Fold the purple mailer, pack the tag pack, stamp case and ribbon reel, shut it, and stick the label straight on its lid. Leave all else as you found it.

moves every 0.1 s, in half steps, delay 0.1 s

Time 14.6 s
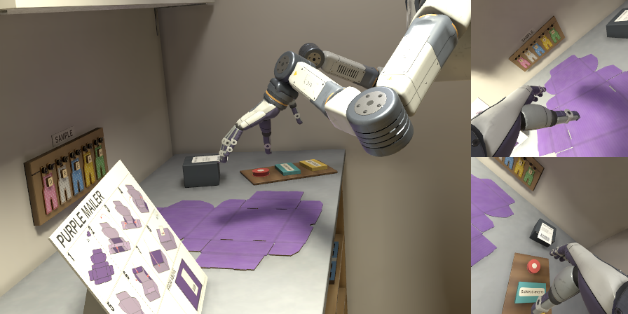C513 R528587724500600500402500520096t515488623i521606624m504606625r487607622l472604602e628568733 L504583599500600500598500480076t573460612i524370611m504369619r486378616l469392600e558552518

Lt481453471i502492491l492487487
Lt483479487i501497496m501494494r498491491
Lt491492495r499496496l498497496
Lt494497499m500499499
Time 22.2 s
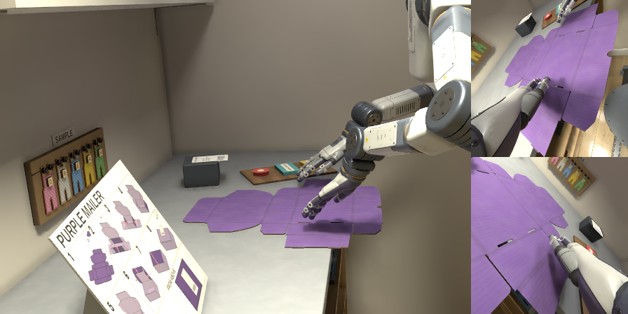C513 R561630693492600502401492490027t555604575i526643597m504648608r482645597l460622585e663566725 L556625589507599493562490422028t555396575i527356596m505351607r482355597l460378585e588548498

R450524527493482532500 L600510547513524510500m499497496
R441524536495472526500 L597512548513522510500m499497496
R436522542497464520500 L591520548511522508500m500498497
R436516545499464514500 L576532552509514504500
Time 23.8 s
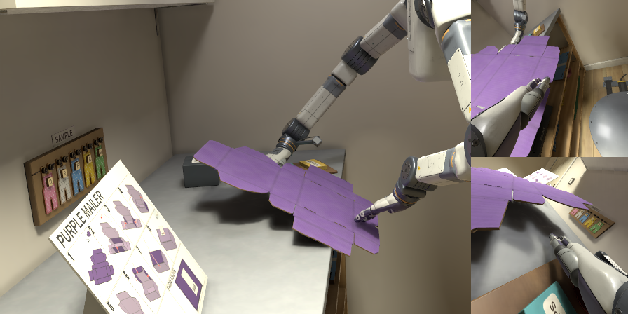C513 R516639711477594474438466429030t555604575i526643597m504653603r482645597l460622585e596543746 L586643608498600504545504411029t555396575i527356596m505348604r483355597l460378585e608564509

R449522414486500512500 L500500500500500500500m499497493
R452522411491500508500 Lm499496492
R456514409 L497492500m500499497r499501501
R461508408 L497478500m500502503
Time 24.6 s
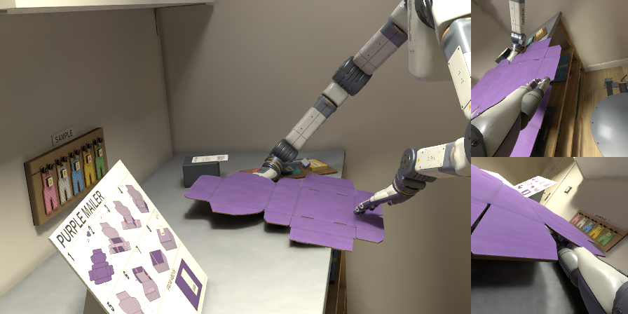C513 R502644683471590466441455433030t555604575i526643597m504653603r482645597l460622585e586556728 L585637608498600504545505411030t555396575i527356596m504347602r482356598l460378585e608562507

L469478512508498503500
L435492524518494509500m500501501
L406502532526492515500m500499498
L400506533528492516500m500499499
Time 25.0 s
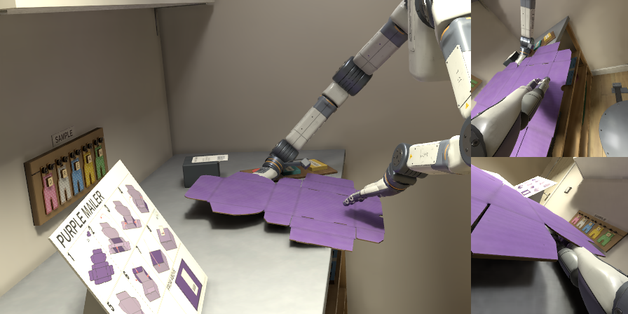C513 R502644683471589466441455433030t555604575i526643597m504653603r482645597l460622585e586556728 L577634611494599512547513413030t555396575i527356596m504347602r482356598l460378585e605562507

L405510534528492516500m500501500
L409516532528492516500m500502502
L429532524520494513500
L455548514
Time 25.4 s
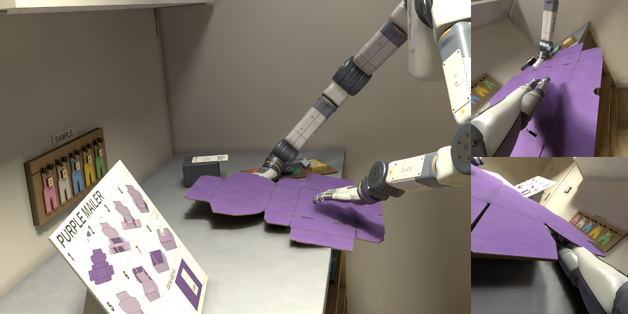C513 R502644683471589466441455433030t555604575i526643597m504653603r482645597l460622585e586556728 L558636618483594529549534420030t555396575i527356596m504347602r482356598l460378585e604567512

L480552507
L490544503
L494536501r500500501
L497530500
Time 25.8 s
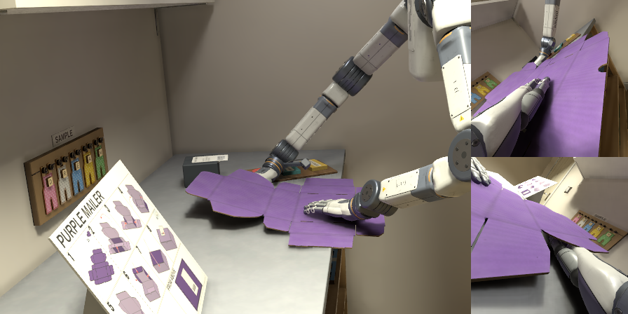C513 R502644683471589466441455433030t555604575i526643597m504653603r482645597l460622585e586556728 L553644620480592532548538421031t555396575i527355595m504344599r482354595l460378585e605572518

L498524499r500502502l500501501
Lt499499500r500504504
Li499502503m500504505r501505506
Lt499500501m500505506r500503503l500500501
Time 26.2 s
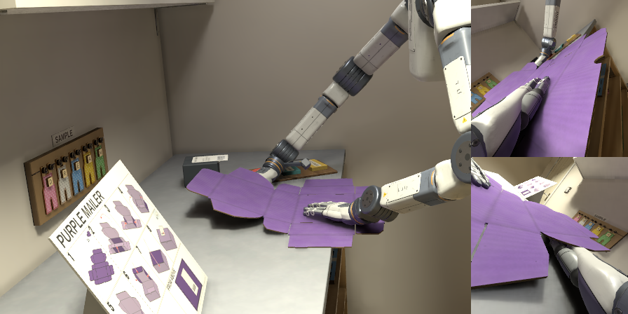C513 R502644683471589466441455433030t555604575i526643597m504653603r482645597l460622585e586556728 L552646620478591535547541422031t556396574i527354594m505344599r482353595l460377585e607573520

Li499503504m500505506r501506506
R503492492502496501500 Lt500501501i499504505m500506507r500504503l500501501
R512472471502486501500 L502516497492498491500i499504505r500507506l500502502
R521450456501474498500 Lt500501501i499504505m499506507r500503502l500501501
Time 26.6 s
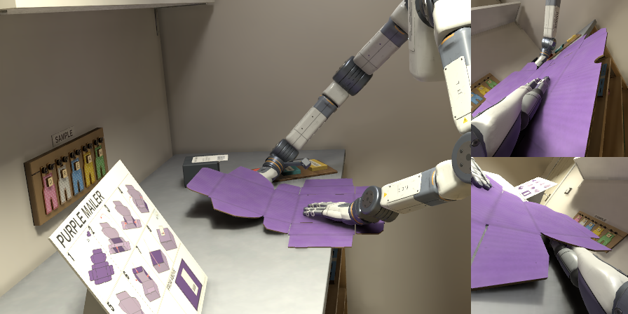C513 R502643683471589466442455432030t555604575i526643597m504653603r482645597l460622585e586556728 L552645621478591535547541422031t555396574i527355595m505345600r483354596l460377585e607574521

R528432456504466498500 Lt499500501r500505504
R534428468509464494500 Lm499507508r500503502
R541432476516464492500t502500500 Li499505506r500504502
R543444482521468488500 L501518496t500500501r500504503
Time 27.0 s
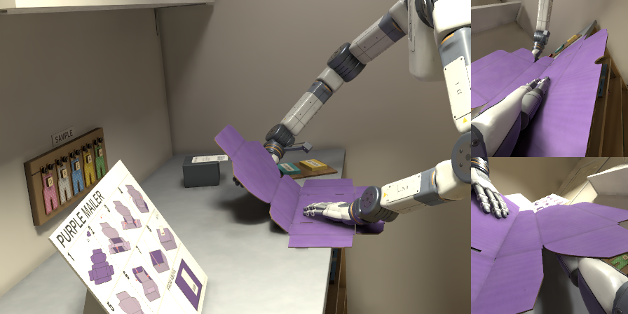C513 R509630674481591464459459419030t555604575i526643597m504653603r482645597l460622585e583546735 L552645621478591535547541422031t555396574i527355595m505345600r482354595l460377585e607574521

R548456486526468489500t500501500 Li499506506m499508509r500504504
R555466486526470489500
R568482486523474492500t502500499 Lt499500501m499508509r500503505
R576500485518480493500 L502518494t500501501i499506506
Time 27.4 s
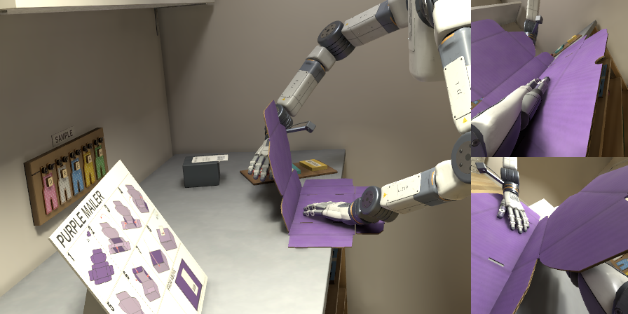C513 R519622672493597477475476406029t553605575i526643597m504653603r482645597l460622585e577529740 L552645621478591535547542422031t555396575i527356595m505345600r482355595l460377585e607574521

R581522486 Lr500504505
R576540485t503499499 Li499506507m499509509r500506506
R574552485500498500500t503499500 Lr500504505
R558548489t505498500 Lt499500500r500505506
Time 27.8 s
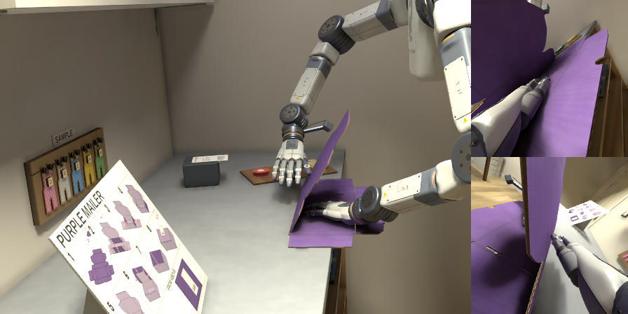C513 R535626669497598482481482404027t552606573i526643597m504653603r482645597l460622585e578525742 L552645621478591535547542422031t555397575i527356596m505346601r482355597l460377586e607574521

R532530494t506497501 Lt499499500m499509509r500504505
R504506498 Lr500505506
R476484502t510495502 Li498506507l500500499
R452466507t512494503 Lt501500500r500504505
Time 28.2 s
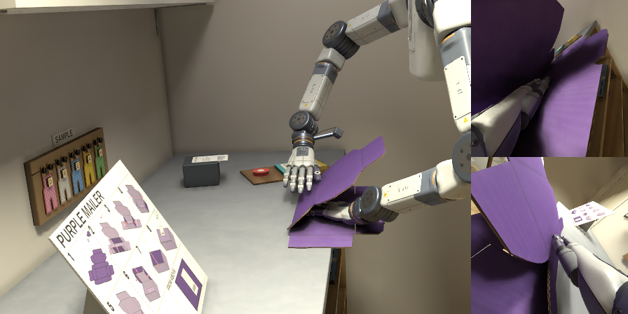C513 R540630668497598481481481404027t550607573i526643597m504653603r482645597l460622585e581529743 L552645621478591536547542422030t555396575i527356596m505346601r482355597l460378586e608574521

R436458512t510495502 Lm499509510
R431462516t508496501 Lt499500500i499505506
R428470516t506497501 Li499505505m499510510
R430480513499502502500 Lt501500500i499506506m499509510
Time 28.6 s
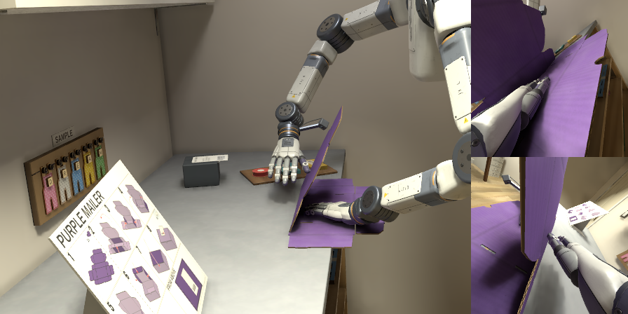C513 R529622670497598482481481404032t561601575i526643597m504653603r482645597l460622585e576524742 L552645621478591535547542422030t555396575i527356596m504346601r482355597l460378585e608574521

R444496508493510502500t502499500 Lm499510510
R457510508486516505500t499501499 Lt501500500i499507507
R466518509484520505500
R467520510484520505500t495503500 Lm499510510r500505505
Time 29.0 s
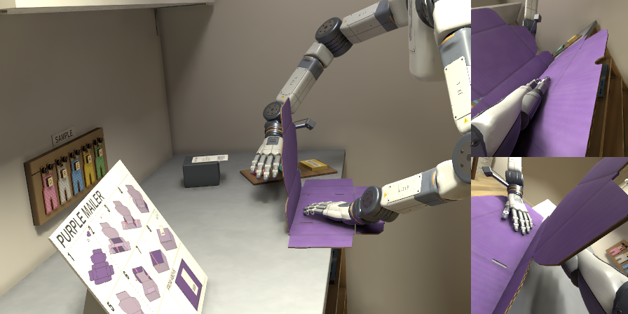C513 R518622672493597476475475406033t562601575i526643597m504653603r482645597l460622585e575526739 L552645621478591536547542422030t556396574i527356596m505346601r482355597l460378585e608574521

R468522509484518505500t494503500 Lt501500500m499510510
R474520508486516505500
R484512505 Lt499500500
Rt498501500 Lt497499500m499510510
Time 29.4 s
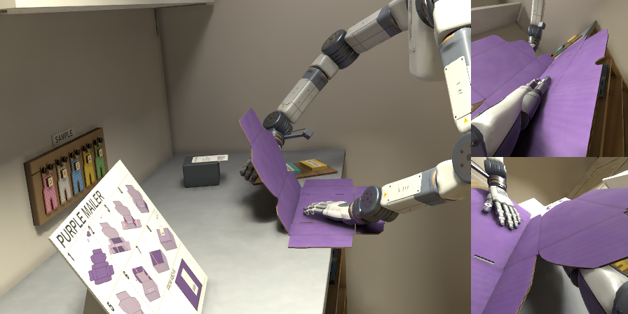C513 R513625673487594468465465413030t557603575i526643597m504653603r482645597l460622585e579536739 L552645621478591536547542422030t557397574i527357597m504346602r482355597l460378585e608574521

hold
Lt499499500
Lt501500500
hold
R497502500t501500500 Lt501500500
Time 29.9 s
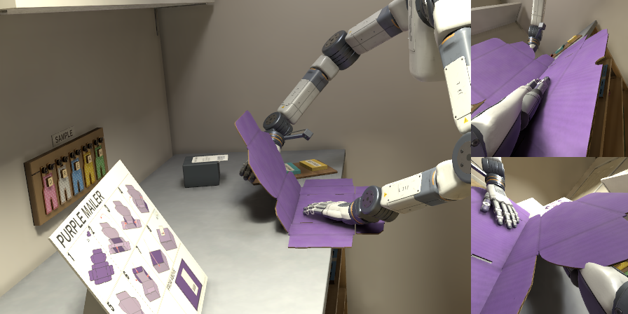C513 R513625673487594468465465413029t555604575i526643597m504653603r482645597l460622585e580537739 L552645621478591536547542422029t556396574i527357597m504346602r482355598l460378585e608574521

R497504500 Lt502501500
Rt499500500 Lt499500500i498506507
R497502500t497501500 Lm499511510r500504505
hold
Rt499501500
